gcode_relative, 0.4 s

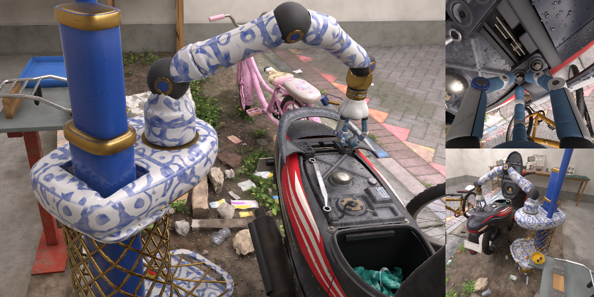R 507 -330 60, -1 0 -100, 95 -32 -1, 21, tips 0 -18 146, 16 9 147, -16 9 146. Base. Camera -696 -799 705, 68 55 -49, 64 -77 3

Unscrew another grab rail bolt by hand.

G91 G1 X0.3 Y-0.2 Z-0.3 A0.1 B0.0 C-51.5 S20.7
